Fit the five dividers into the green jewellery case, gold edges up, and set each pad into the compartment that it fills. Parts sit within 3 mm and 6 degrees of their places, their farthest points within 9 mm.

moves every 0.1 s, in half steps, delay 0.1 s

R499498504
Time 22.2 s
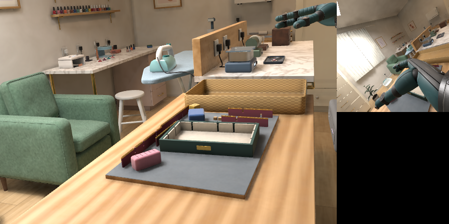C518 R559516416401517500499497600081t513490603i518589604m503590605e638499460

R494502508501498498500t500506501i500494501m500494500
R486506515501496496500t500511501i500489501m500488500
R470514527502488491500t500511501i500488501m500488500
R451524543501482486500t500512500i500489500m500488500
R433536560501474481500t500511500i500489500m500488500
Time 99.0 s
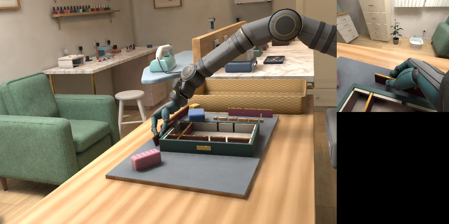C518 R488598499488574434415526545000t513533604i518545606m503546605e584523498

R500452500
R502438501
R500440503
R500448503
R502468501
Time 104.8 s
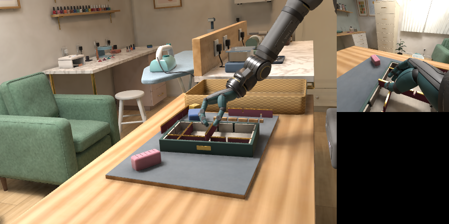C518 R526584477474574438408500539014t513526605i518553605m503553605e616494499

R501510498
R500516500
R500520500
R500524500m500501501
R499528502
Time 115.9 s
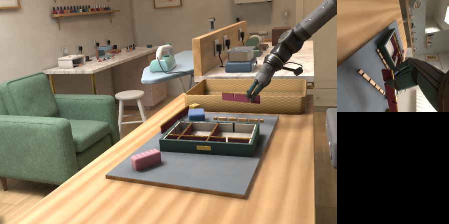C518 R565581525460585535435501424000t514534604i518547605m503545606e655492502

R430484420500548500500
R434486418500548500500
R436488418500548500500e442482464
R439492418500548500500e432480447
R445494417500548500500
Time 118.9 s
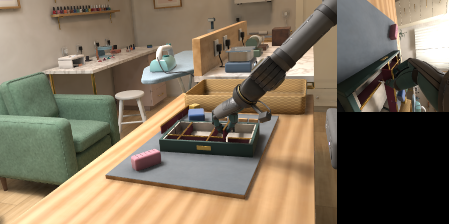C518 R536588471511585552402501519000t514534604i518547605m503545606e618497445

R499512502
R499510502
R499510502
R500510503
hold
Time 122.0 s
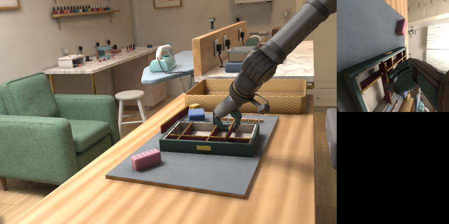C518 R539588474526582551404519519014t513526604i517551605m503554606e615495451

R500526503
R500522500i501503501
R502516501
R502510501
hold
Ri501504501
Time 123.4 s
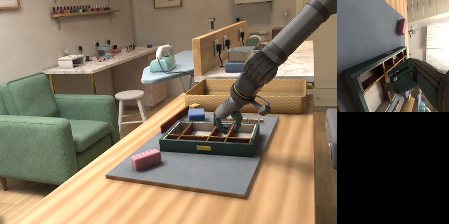C518 R540588474525584549403517519017t513526604i519556607m503554606e616495451

R538480546469510529500
R538484553465510531500
R533490557463510530500
R527492557461508529500
R519496559463508527500
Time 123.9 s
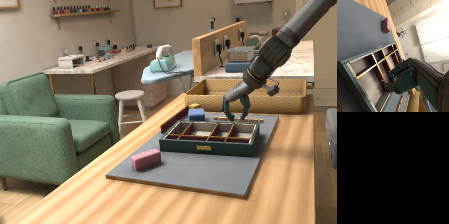C518 R546583482510595529403503523015t513526604i518554606m503554606e628487468

R509496562463506527500
R501498566463506527500
R493496570461504526500
R488498570461502523500
R480502570460502520500
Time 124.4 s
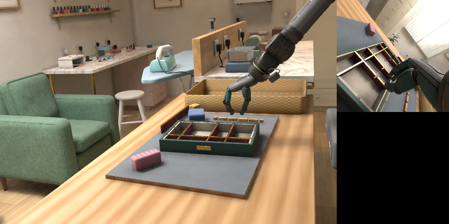C518 R547582494492600503405491529015t513526604i518554606m503554606e636486486

R472508574461502519500
R462512579461502516500
R454514583461502516500
R445514584461502516500
R438516586459504515500
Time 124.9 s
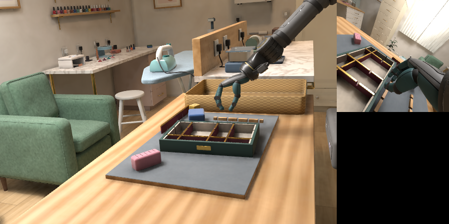C518 R541583508479594475406488533015t513526604i518554606m503554606e638495510

R432516589459504512500e447560565
R423518590459504512500e433564557
R415520591458504509500e425576554
R405522594458504509500e413588547
R400524595457504508500
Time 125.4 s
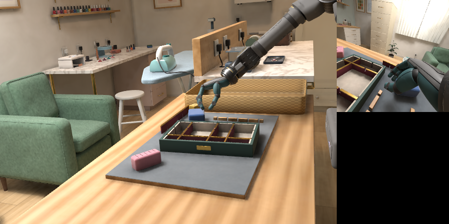C518 R526586524470581449408490538015t513526604i518554606m503554606e627507524

R399524592458504506500
R402524585462506504500
R421520566470506503500
R441512546480506503500
R468506526
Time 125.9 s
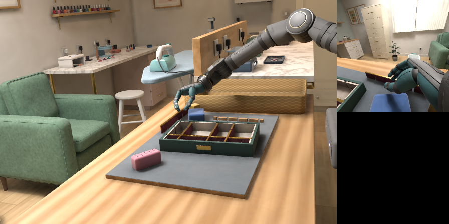C518 R506590541467563429409499541015t513526604i518554606m503554606e607529529

hold
R496498505499502502500
hold
hold
hold
hold
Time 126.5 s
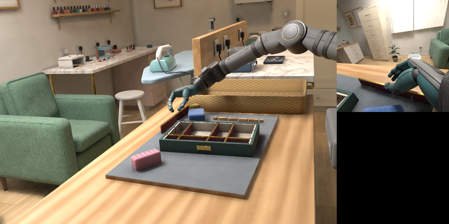C518 R502591544465559427410500543015t513526604i518554606m503554606e603536529

R498506499
R496514495
R494528491
R492536487
R492536487
R494528488
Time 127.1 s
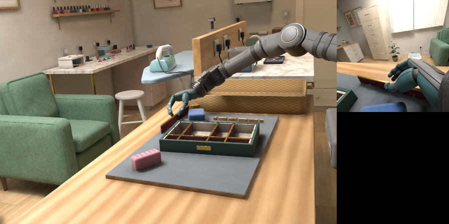C518 R501595543465559427410500543015t513526604i518554606m503554606e603538529

R498518493
hold
hold
hold
Rt500502500i500496500m500496500
Rt500505500i500494500m500494500
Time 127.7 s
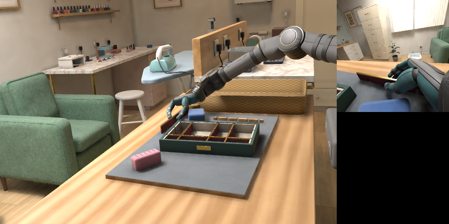C518 R501598542465559427410500543015t513526604i518553606m503554606e602540529

Ri500494500m500494500
Rt500505500i500494499m500494499
Rt500504500i500494500m500494500
Rt500504500i500494500m500494500
Rt500502499i499499499m500499499
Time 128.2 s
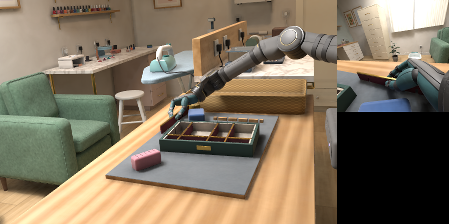C518 R501598542465559427410500543002t513531605i518546606m503545606e602540529

Rt500506497i499497497m501499498
Rt501511496i499496497m501499498
Rt501511496i500494497m501498498
hold
Rt501509497m500497499
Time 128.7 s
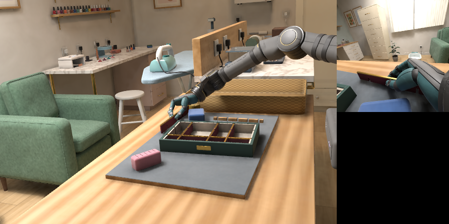C518 R501599542465559427410500543000t513533604i518545605m504545605e602540529

Ri499494498m500496499
hold
hold
hold
Rt502509497
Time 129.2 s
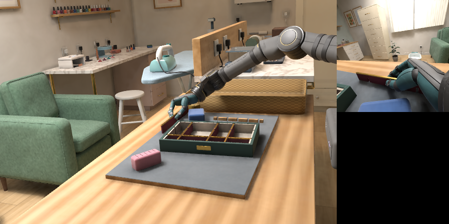C518 R501598542465559427410500543000t513533604i518545605m504545605e602540529

hold
Rm500497498
Rt501509497
hold
hold
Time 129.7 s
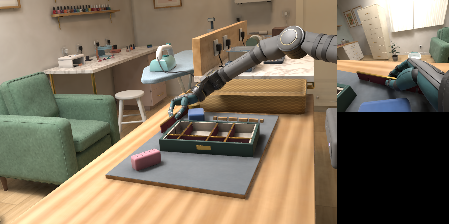C518 R501598542465559427410500543000t513533604i518545605m504545605e602540529

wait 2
R500488500
R500472500
R500452500
R500438500
R500440500
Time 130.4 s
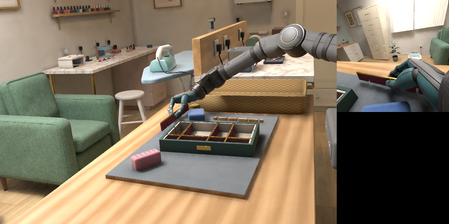C518 R501595542465559427410500543000t513533604i518545605m504545605e602538529

R500448500
R500468500
hold
hold
R500498500
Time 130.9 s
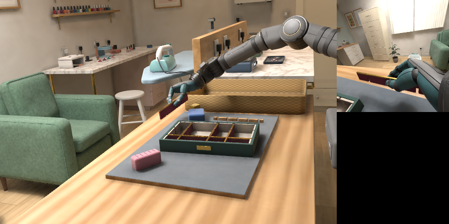C518 R501586542465559427410500543000t513533604i518545605m504545605e603532528

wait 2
R504496495500504500500
R508494489499510502500
R515488476499522502500
R522484464500534503500
R529482451502542501500
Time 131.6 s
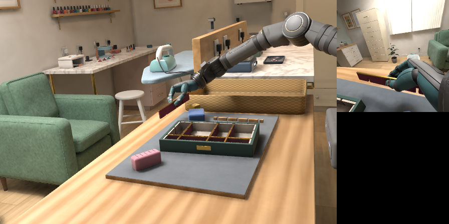C518 R502585540461558429412499547000t513533604i518545605m504545605e606528528

R534488441503546500500
R538494436502546497500e621554565
R538494436502546497500e620620577
R536484442504546498500e595642563
R532474447504550501500
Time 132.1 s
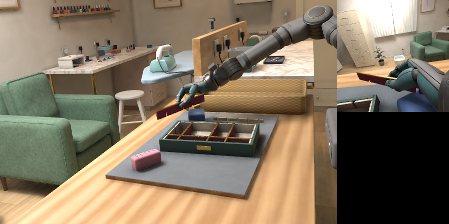C518 R507584529442559444431500572000t513533604i518545605m504545605e626529537

R531478448505552504500
R532486444503554502500
R531494441503552502500e468536499
R531498438503552500500e443524493
R531504438503552500500
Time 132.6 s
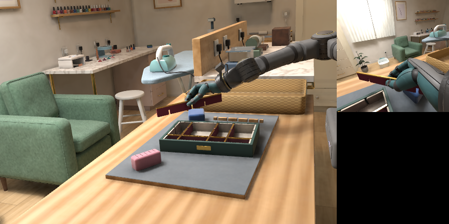C518 R514581519426560470460497592000t513533604i518545605m504545605e632546541

R531506438503552500500
R531512438504552498500
R529514437504552498500
R528516439502552497500
R528520439502552497500e387500441
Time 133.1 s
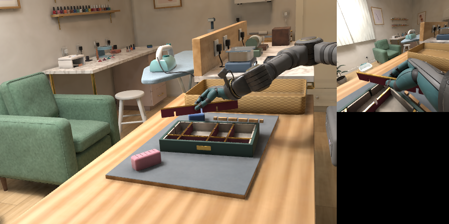C518 R520581507420560499495495600000t513533604i518545605m504545605e615549537

R527522440504550495500
R526522442504546495500
R520516453502538497500e416410415
R514508468503530500500e441402429
R509502484e469434452
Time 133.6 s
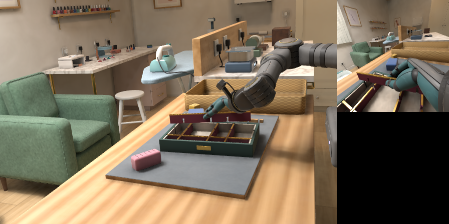C518 R526586496425561526528493596000t513533604i518545605m504545605e595545524

hold
R503500500
hold
hold
R502504501500502497500
R502508501e496492492
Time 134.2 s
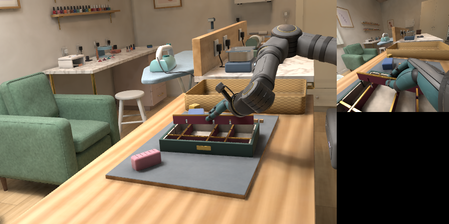C518 R527586494428561532535492593000t513533604i518545605m504545605e591537518

R503512500e496488492
R502512501e496484489
R502512501e496486489
R500512503e496486489
R500510500500500503500e496486489
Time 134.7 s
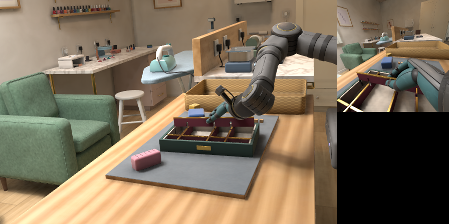C518 R527588494428562533536492593000t513533604i518545605m504545605e590535516

R500510500502500504500e494490488
R500510500501500506500e495488486
R502512501502500504500e495488486
R502512501500500503500e495486486
R502512501e495486486
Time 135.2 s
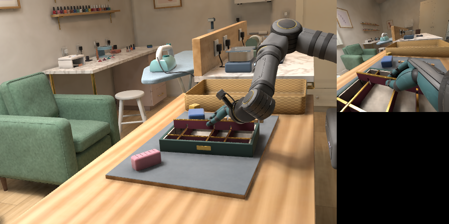C518 R527590494427559534536492593000t513533604i518545605m504545605e589532514

Re498492493
hold
hold
hold
R500500500t501504499i500497499m500498499e499492494
R500502500t500499500i500499500m500499500e497488490
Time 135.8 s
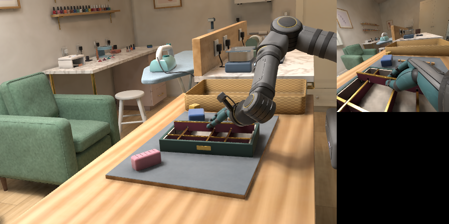C518 R527592494427559534536492593000t513533604i518545605m504545605e589531512

R500500500i500501500m500501500e498484489
R499496502t500498500i500502500m500502500e500482487
R499486502t500498500i500502500m500503500e504476488
R499476502t500497500i500503500m500503500e508466489
R502462501t500496500i500505500m500506500e514454485
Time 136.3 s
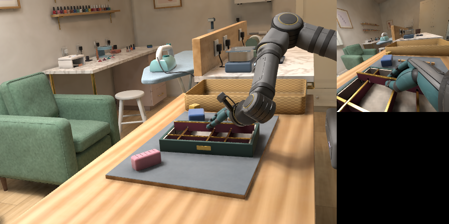C518 R527592494427559534536492593004t513531604i518547605m504547605e589528510

R500458500499500502500t500496500i500505500e517446480
R498464493489500504500e519450481
R494476485481500509500e518464493
R494488485478500509500
R493496490482500507500
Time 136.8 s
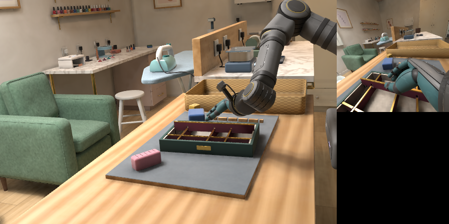C518 R527585493425559530536499593014t513526604i518553605m504553605e592518508

R496504495
R498512499
R500518500
R500522500
R500524500
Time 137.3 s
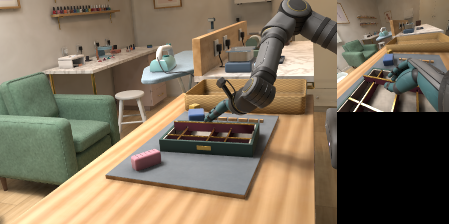C518 R526586491424559527536505593014t513526604i518553605m504553605e592518508

R500524503
R500524503
R500522503
R500520500
R500516500
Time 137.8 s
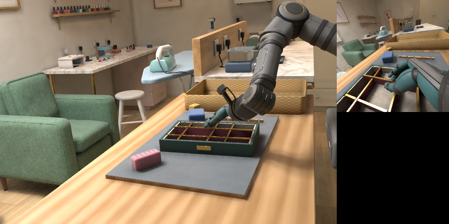C518 R526591491424559527536505593014t513526604i518553605m504552605e590521508

R500514500
Rm499503502
hold
Rm499504503
hold
Rm498505504
R500504500m497505504
R499490502
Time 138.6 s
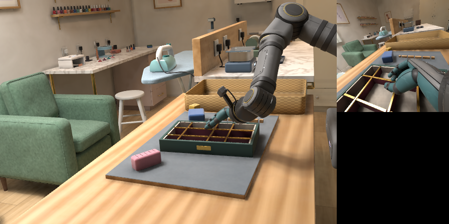C518 R526591491423558527536504593013t513526604i518553605m505551604e590521507

R499476502m497506503
R499464502
R499462502m499502500
R500474500m501498499
Rm502497498
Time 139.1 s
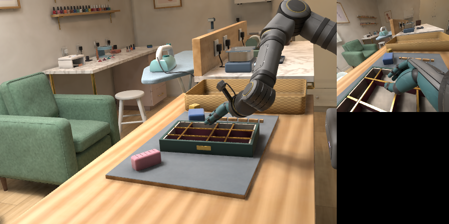C518 R526587491424559526536505593016t513526604i518553605m502557607e592518508

hold
hold
hold
Rt500496501i500505501m500497498
Rt499485502i498517502m500487488
Rt500473501i497528500m501483473
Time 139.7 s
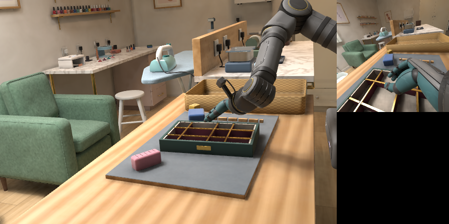C518 R526585491424559527536505593015t513525604i518554606m504553605e593517508

Rt500469499i496530498m501488466
Rt500476497i496521496m501497471
Rt500486497m501500483
Rm501499492
hold
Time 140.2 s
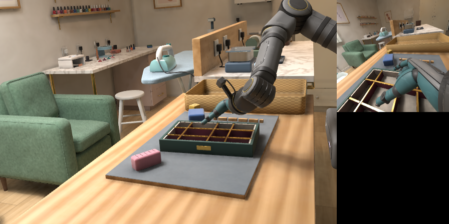C518 R526585491424559527536505593059t513492604i513588604m505538566e592517508

hold
Rm500500499
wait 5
R500496513500502500500t500510502i500489502
R500492527500506500500t500516502i500483502e509500514
R501486556502510501500t500516501i500483501e521496523
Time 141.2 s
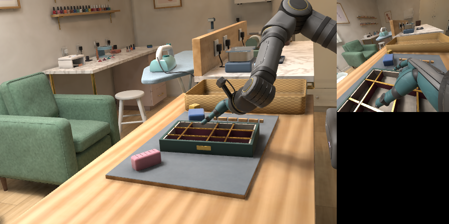C518 R526585492424559527537505593054t513493604i513584605m506536562e593517508

R500484580503516502500t500511500i500489500
R500482607503520502500t500508500i500496500
R501484623503522502500t500504500i500498500
R502490631503524502500t500504500i500496500
R503496634506524502500t500500499i500499500e528504533
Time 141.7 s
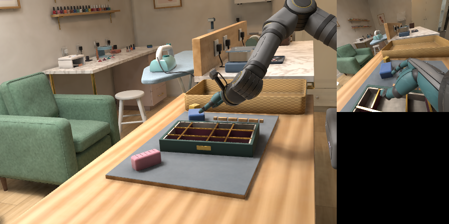C518 R526582510427558537547504588031t513509605i513570605m506536562e598516513

R500504634506526502500t500501500i500497500
R500510634506526502500i500501500
R500518634506526502500
R502524631506524502500
R501528626504522501500e499538524
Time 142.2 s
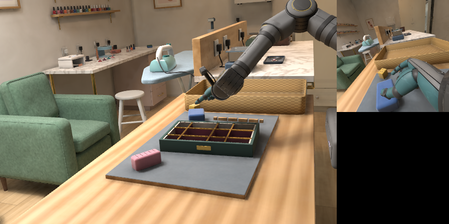C518 R526584538434555551562501578029t513510605i513568605m506536562e602518519

R501530613504520501500e498542523
R500526587503516500500
R500518560502512501500
R502510531502506501500
hold
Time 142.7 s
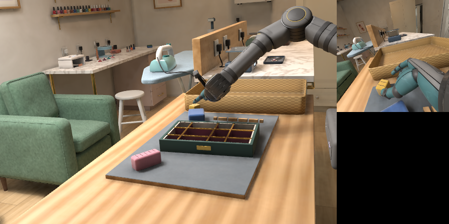C518 R526589558441554560572500570029t513510605i513568605m506536562e601525523

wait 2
R500500500
hold
R498504503
R494508508
R486518515
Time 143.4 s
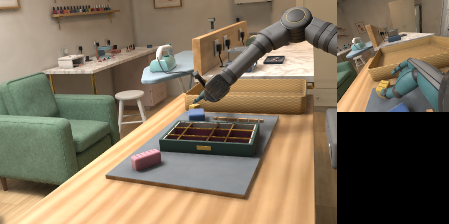C518 R526589559441553561572500570029t513510605i513568605m506536562e601526523

R479526522
R475530524
R479528522
R484520515
hold
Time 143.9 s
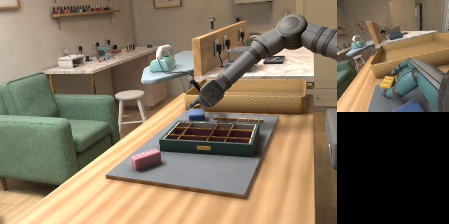C518 R522595563441553561572500570029t513510605i513568605m506536562e598531523

hold
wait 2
Rt500505500i500495500
hold
Ri500495500
Rt500505500i500495500
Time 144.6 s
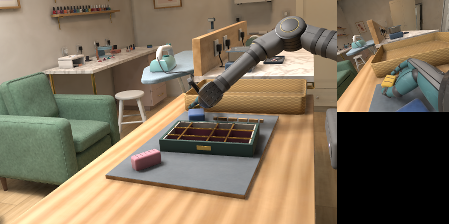C518 R521595563441553561572500570024t513514605i513564605m506536562e597532523

Rt500505500i500495500
Rt500505500i500495500
Rt500502499i500498499
Rt500506499i501494499m500500499
Rt500510498i501490498m500500497
Rt501511498i502489498
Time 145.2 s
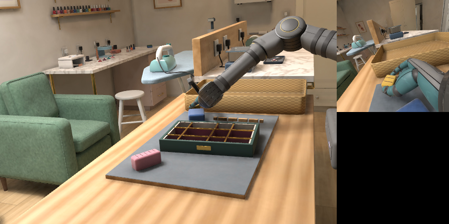C518 R521595563441553561572500570019t513517605i513561605m506536562e597532523

R502492501t501512498i501489498m500500497
R502482501i501489498m500500497
R502462501
R500446500m500500497
R500438500
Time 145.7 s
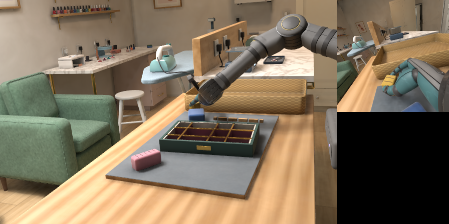C518 R521592563441553561572500570018t513518605i513560605m506537557e598531522

R500442500
R500458500m500500498
R500476500
hold
Rm500501498
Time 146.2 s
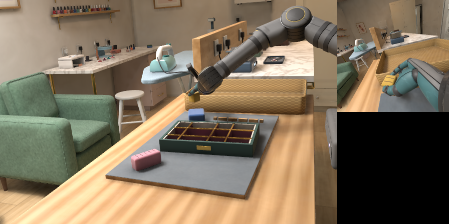C518 R521583563441553561572500570018t513518605i513560605m506537554e600525522

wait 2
R499498494500496500500
R497496488498490499500
R492490474497480500500
R489488462496470499500e528472506
R487486448496460499500e535466506
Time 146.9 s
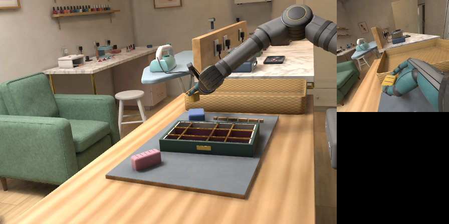C518 R521582562438554558569500573019t513518605i513560605m506538553e601523522

R482484440496454499500e538464506
R483486435496450499500
R480486436494450498500
R480488436494450498500
R480488436495450496500
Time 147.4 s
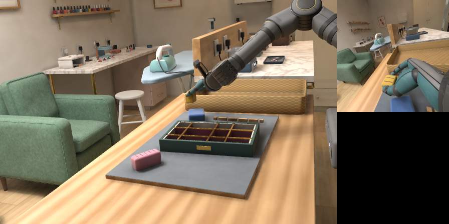C518 R517580549424555535543502590019t513518605i513560605m506538553e609516522

R480490436495450496500
R479490437495450496500
R479492437495450496500e529486504
R479494437495448496500
R479496437495448496500
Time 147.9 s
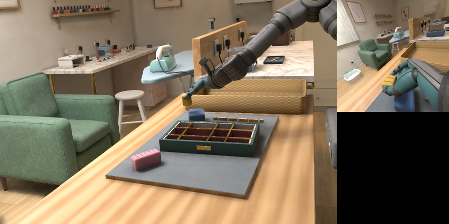C518 R513578535419558505510505599019t513518605i513560605m506538553e615511522

R479496437496450495500
R478498436498450496500
R476498435498450496500
R476500438498450496500
R476502438496450495500
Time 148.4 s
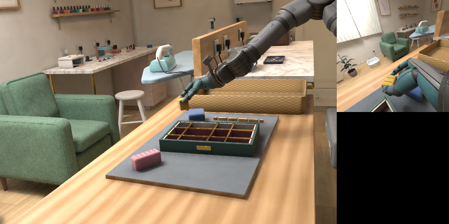C518 R509577521424560476475507596019t513518605i513560605m506538553e618509522

R476504438498450496500
R475504437499448494500
R475506437499448494500
R476506435499450494500
R474508434499450494500
